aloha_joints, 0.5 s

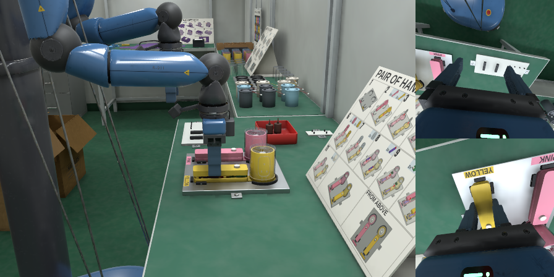R joints -13 -2 88 0 -86 8, 410 -139 846, 0 0 -100, -8 100 0, 35. L joints -16 -25 127 0 -102 20, 271 161 953, 0 0 -100, -8 100 0, 94. Torso joints 828. Base. Camera 462 -999 1201, -7 95 -31, 100 7 -2
[-0.277, -0.434, 2.208, 0.003, -1.778, 0.354, 1.00, -0.228, -0.032, 1.530, 0.002, -1.501, 0.146, 0.37, 0.828, 0.000, 0.000, 0.000]

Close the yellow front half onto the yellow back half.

[-0.274, -0.419, 2.198, 0.003, -1.786, 0.351, 1.00, -0.221, -0.004, 1.423, 0.004, -1.424, 0.138, 0.26, 0.828, 0.000, 0.000, 0.000]
